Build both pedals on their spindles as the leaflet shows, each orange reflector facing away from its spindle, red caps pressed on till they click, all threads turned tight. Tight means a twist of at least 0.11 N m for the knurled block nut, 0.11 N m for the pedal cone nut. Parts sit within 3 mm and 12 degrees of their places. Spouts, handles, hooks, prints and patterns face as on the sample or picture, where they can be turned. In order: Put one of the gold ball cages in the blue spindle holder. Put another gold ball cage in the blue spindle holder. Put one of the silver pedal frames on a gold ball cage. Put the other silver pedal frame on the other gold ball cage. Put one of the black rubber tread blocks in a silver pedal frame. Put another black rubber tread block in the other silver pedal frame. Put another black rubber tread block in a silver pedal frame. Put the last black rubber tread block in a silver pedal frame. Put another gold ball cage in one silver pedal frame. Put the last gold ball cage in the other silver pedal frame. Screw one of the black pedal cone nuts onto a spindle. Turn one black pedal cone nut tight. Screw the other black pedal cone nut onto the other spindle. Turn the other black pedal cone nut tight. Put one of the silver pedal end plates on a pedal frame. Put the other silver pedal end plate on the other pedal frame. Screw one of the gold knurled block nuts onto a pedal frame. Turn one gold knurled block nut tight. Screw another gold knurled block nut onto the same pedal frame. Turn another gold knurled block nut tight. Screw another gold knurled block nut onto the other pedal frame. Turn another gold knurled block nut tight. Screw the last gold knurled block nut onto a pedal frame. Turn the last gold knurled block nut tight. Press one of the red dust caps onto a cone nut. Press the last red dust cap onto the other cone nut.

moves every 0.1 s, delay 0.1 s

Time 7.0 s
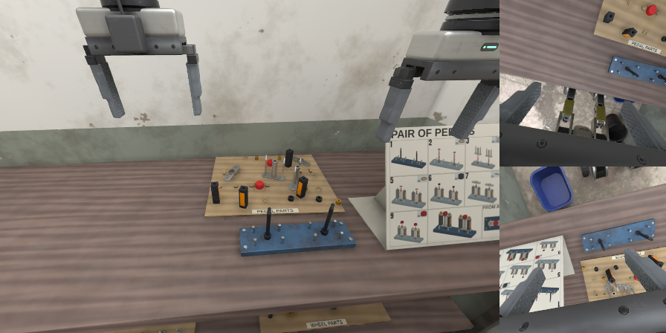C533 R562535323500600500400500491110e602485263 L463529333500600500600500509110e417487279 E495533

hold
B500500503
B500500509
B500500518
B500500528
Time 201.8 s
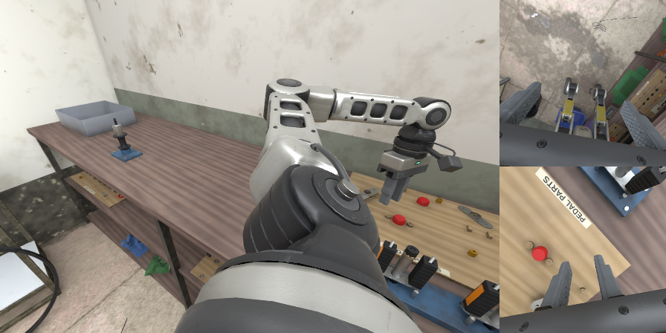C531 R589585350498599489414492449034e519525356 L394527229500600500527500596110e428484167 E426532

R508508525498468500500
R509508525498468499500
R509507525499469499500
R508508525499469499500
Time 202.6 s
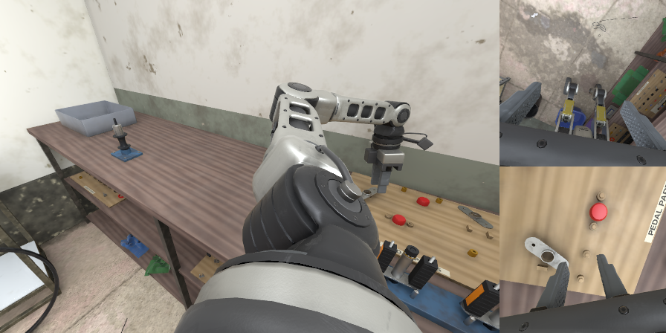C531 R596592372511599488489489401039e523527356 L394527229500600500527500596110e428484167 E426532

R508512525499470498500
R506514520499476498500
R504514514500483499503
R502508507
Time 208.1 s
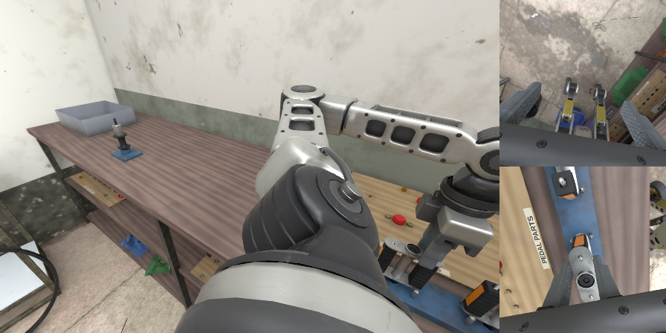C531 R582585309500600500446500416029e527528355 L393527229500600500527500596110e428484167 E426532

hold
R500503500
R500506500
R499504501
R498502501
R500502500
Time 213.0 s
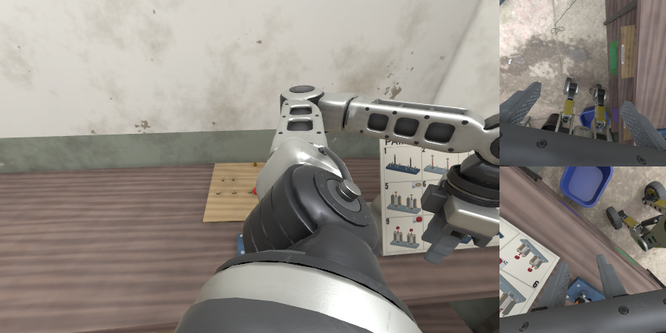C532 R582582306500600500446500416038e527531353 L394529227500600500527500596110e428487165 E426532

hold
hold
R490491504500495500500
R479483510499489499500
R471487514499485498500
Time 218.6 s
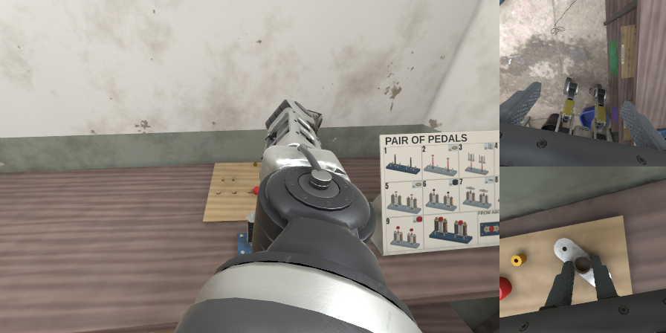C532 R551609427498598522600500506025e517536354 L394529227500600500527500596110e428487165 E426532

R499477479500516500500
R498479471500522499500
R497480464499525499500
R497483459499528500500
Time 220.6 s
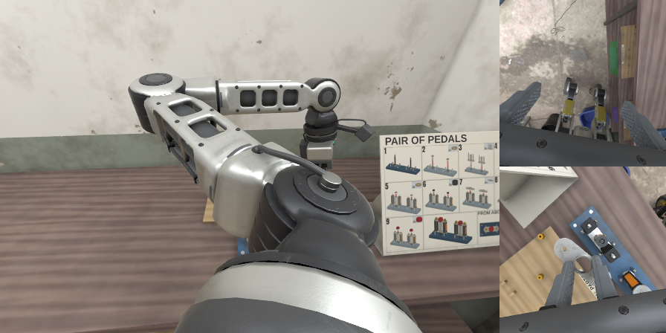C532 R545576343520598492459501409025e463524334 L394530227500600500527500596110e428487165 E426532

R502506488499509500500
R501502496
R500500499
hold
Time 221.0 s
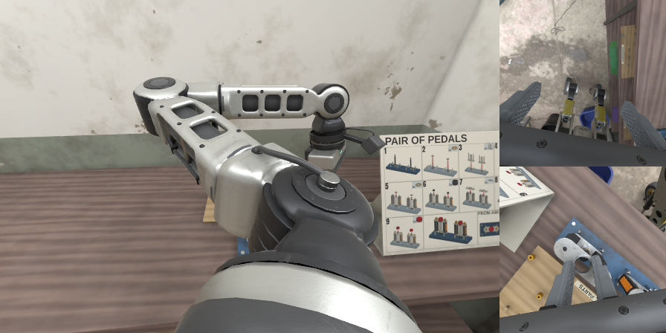C532 R546578337519598488445500416025e464525335 L394530227500600500527500596110e428487165 E426532

hold
R501506499500499500500
R503514497500498501500
R503514497
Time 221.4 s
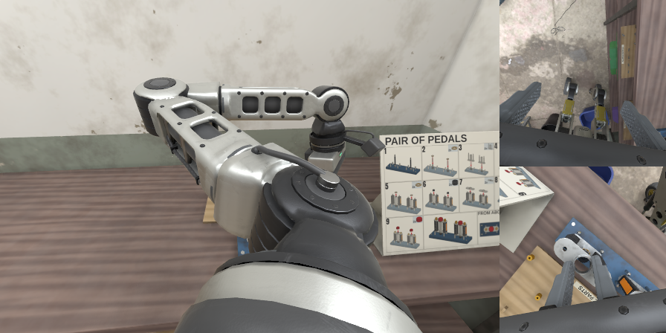C532 R546581336518598488447500415025e465525336 L393530227500600500527500596110e428487165 E426532

R502510499
R500508500
R500507500
R500504500
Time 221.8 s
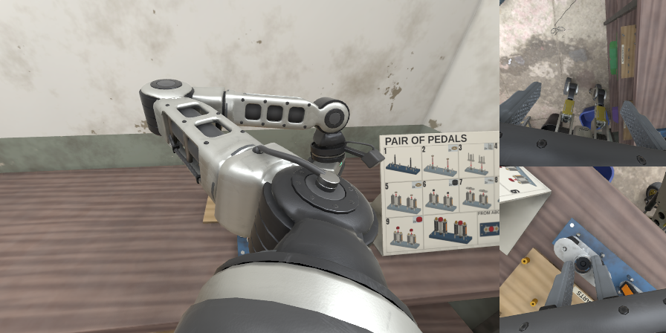C532 R547585336518598488447500415025e465526336 L393530227500600500527500596110e428487165 E426532

hold
hold
R500503500
R500506501
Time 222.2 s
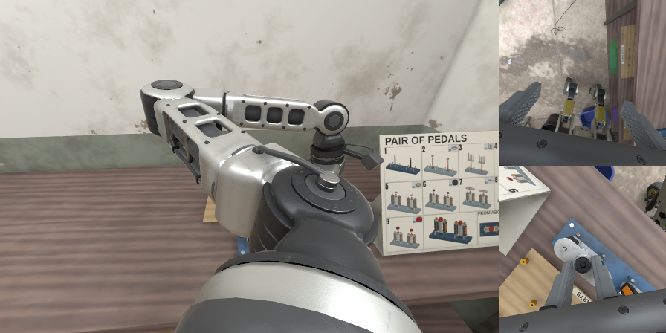C532 R547586336518598488447500415025e465526336 L393530227500600500527500596110e428487165 E426532

R501505501
R502502500
R499501500
R497501500
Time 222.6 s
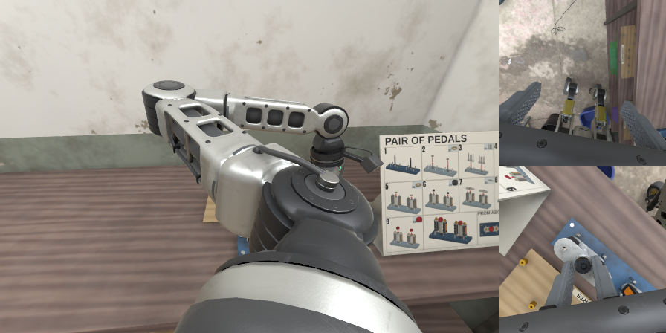C532 R547587336518598488447500415025e466526337 L394530227500600500527500596110e428487165 E426532

hold
R500501500
hold
hold
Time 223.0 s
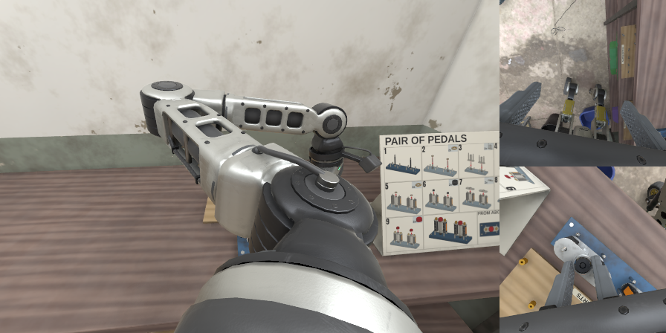C532 R547587336518598488447500415025e465526336 L393530227500600500527500596110e428487165 E426532

hold
R500501500500500500510
R500501500500500500506
R500501500
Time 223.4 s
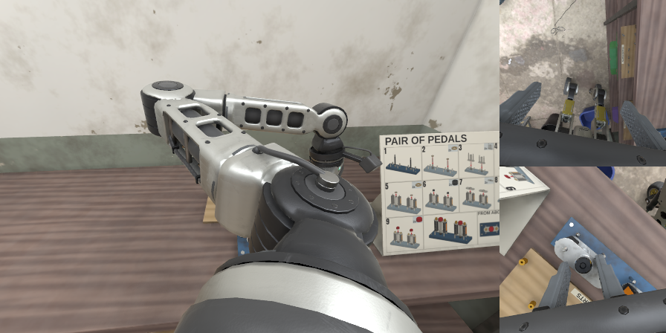C532 R547587336518598488447500415035e465526337 L394530227500600500527500596110e428487165 E426532

hold
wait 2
R499487506
R497475515501502502500
R494482531503505504500
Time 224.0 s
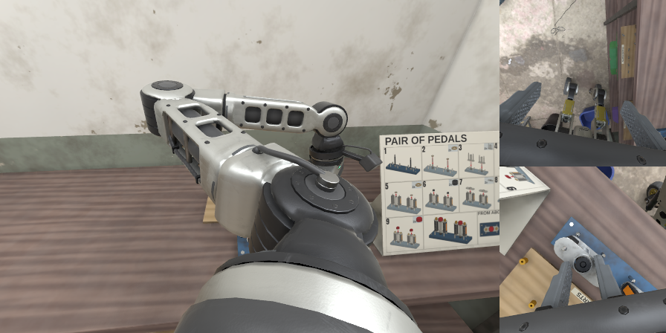C532 R546583338518598489446500416031e465525336 L394530227500600500527500596110e428487165 E426532

R492497545504507506500
R491506552504507506500
R491510553505507506497
R490512553506507506497
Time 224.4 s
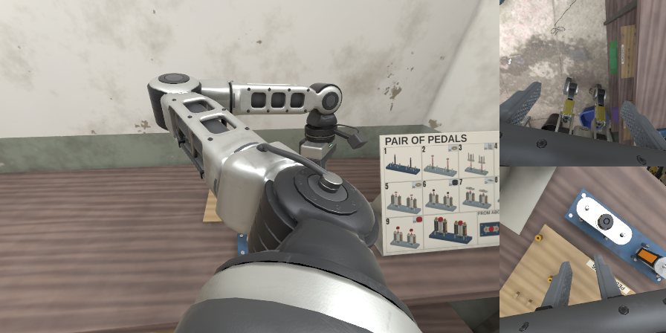C532 R543581355510599492439499420031e469524339 L394530227500600500527500596110e428487165 E426532

R491513553506507506500
R491514553506507506500
R491514553507508506500
R491513553507508506500
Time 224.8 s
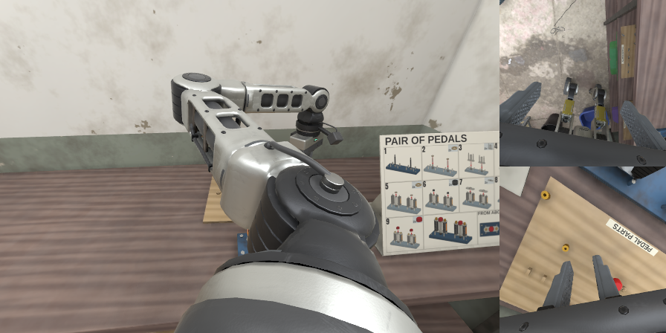C532 R539587378500600499431499427028e477524344 L394530227500600500527500596110e428487165 E426532

R491513553507507505500
R491514553507507505500
R492514553507507505500
R492513551507507505500
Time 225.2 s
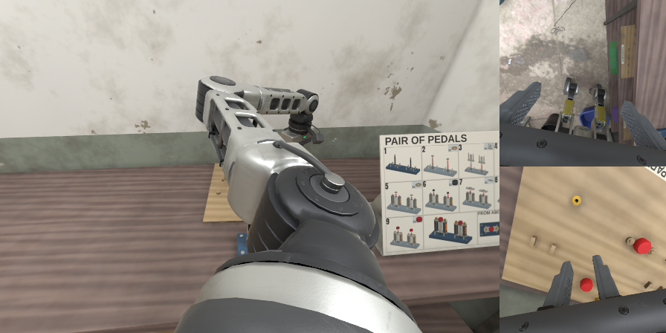C532 R535593401492599508423500436028e486527349 L393530227500600500527500596110e428487165 E426532

R493513548507507504497
R494515545506507503500
R495517540505506503500
R496517531505504503500
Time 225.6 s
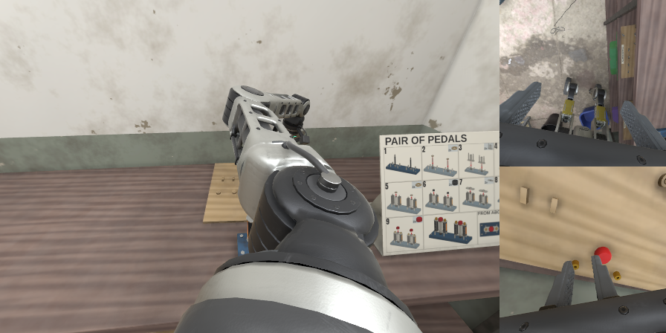C532 R531600425487597519417500445025e504534354 L393530227500600500527500596110e428487165 E426532

R497515521504503502500
R499509511
hold
R501500500501500500500
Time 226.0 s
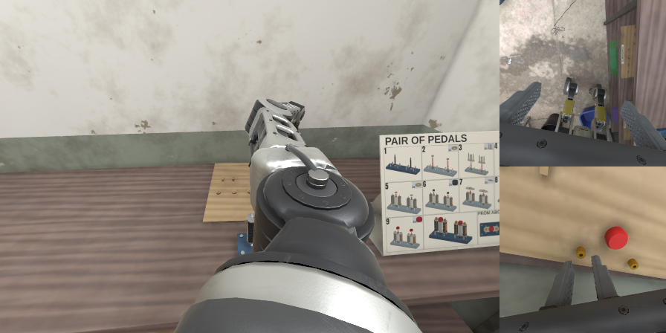C532 R530605432486596523415500448025e510538354 L393530227500600500527500596110e428487165 E426532

hold
hold
R500509501
R500517501
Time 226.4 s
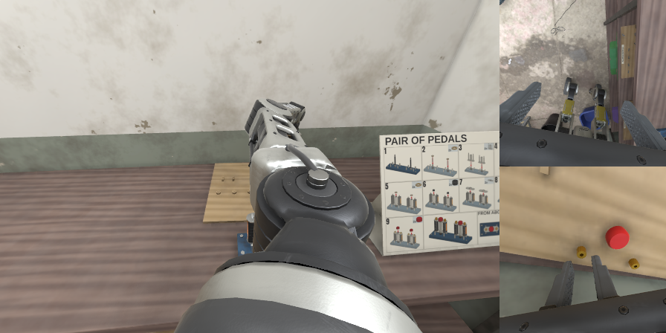C532 R530605432486596524415500448025e511539354 L394530227500600500527500596110e428487165 E426532

R501516500
R500510500
R500505500
hold
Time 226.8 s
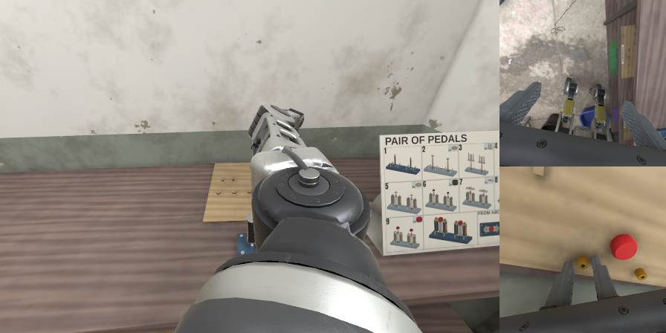C532 R530611432486596524415500448025e512542354 L393530227500600500527500596110e428487165 E426532

hold
R500500500500500500483
hold
hold
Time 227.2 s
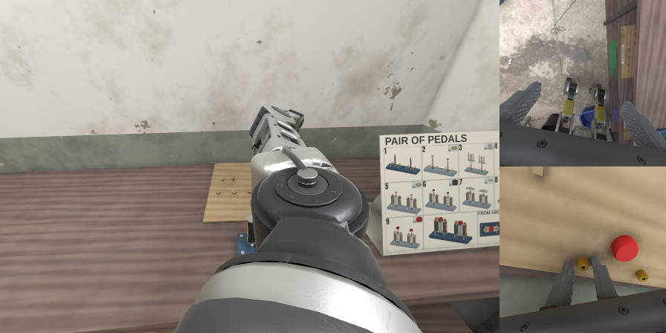C532 R530612432486596524415500448016e512542354 L393530227500600500527500596110e428487165 E426532

hold
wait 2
R500486495500495500500
R501472489500489500500
R502471481500480500500
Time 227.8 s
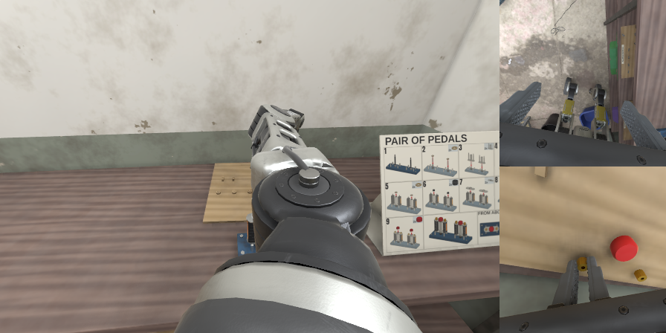C532 R530610431485596523416500445014e511540354 L394529227500600500527500596110e428487165 E426532

R505479474500473500500
R506485470500470500500
R505487470500468500500e492492499
R505489470499468500500
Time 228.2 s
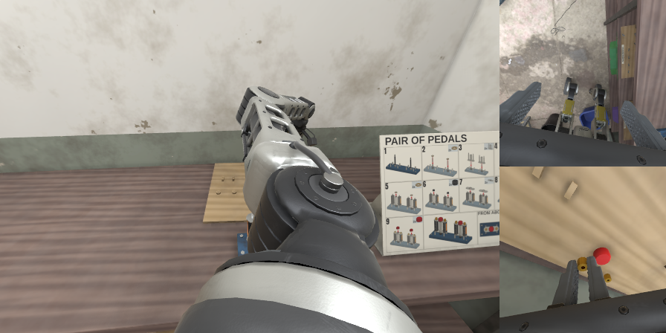C532 R532598419476596515447500415014e504531353 L394530227500600500527500596110e428487165 E426532

R506490469499468500500
R506491469500468500500
R506491470500469500500
R507491470500469499500
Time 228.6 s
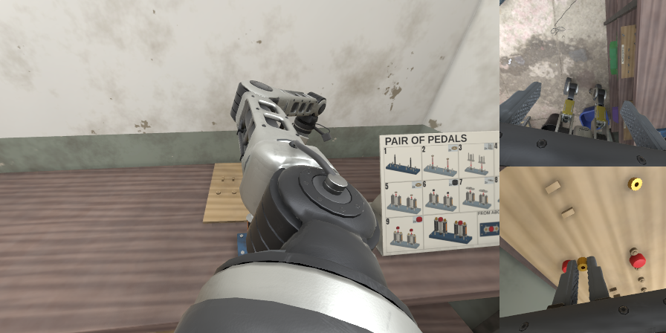C532 R534594407472596504487500401014e502529353 L393530227500600500527500596110e428487165 E426532

R506492470500468500500
R507492470500468500500
R508491470500469500500
R508491470499469500500
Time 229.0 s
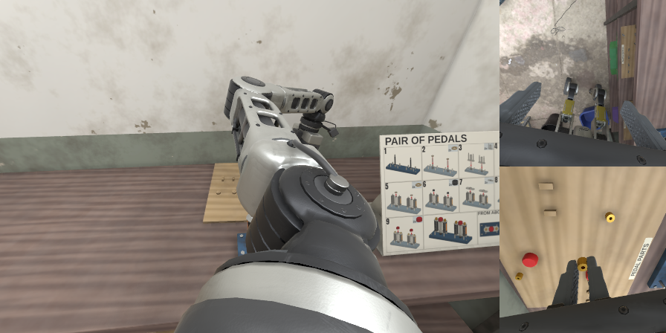C532 R538590392475596490539501408014e497526352 L394530227500600500527500596110e428487165 E426532

R507491470499468500500
R508492470500468500500
R508492470500469500500
R509491471500469499500
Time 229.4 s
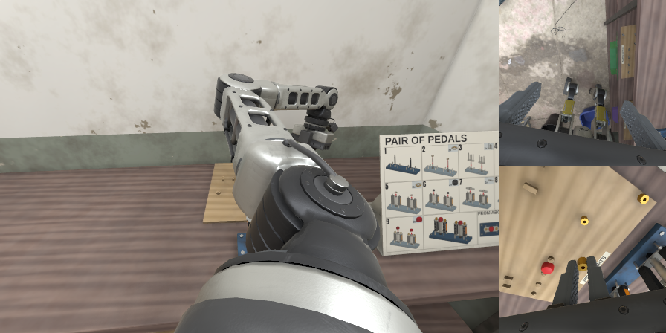C532 R541586381481596480574500432014e493525351 L393530227500600500527500596110e428487165 E426532

R509491471500468499500
R509491471499468500500
R509491472499469500500e483499493
R509492472500469500500
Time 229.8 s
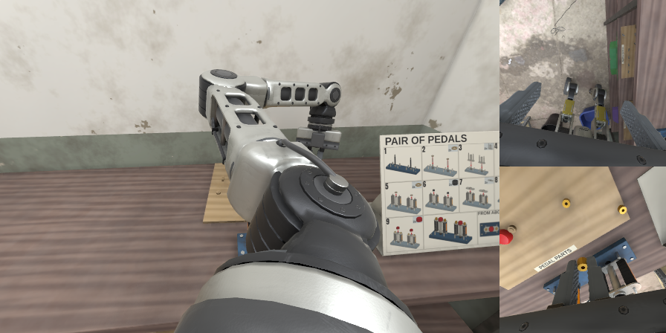C532 R545582366494596473598500480014e484523347 L394530227500600500527500596110e428487165 E426532

R509492472500468500500
R508492472500468500500
R508492472499469500500
R509492473499469500500
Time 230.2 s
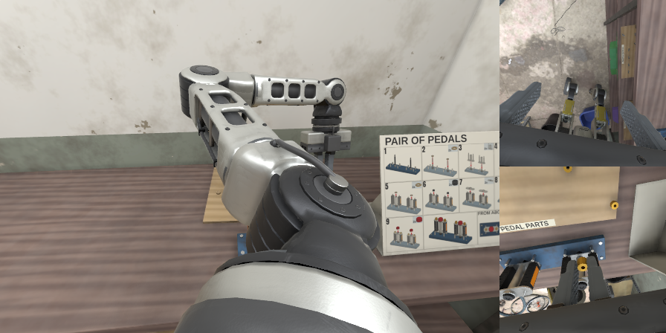C532 R549579355506596474598500521014e478521344 L394530227500600500527500596110e428487165 E426532

R509494474499468500500
R508496474500469500500
R507498475500471500500
R506501480499476500500
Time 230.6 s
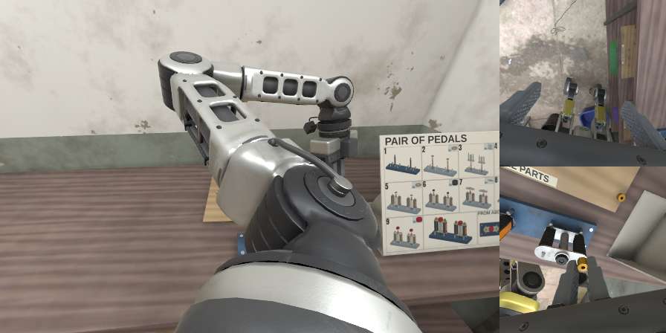C532 R552576343518596479577500564014e473515339 L393530227500600500527500596110e428487165 E426532

R504505487499483500500e499497497
R503505494500492500500e499501500
R501502498
hold
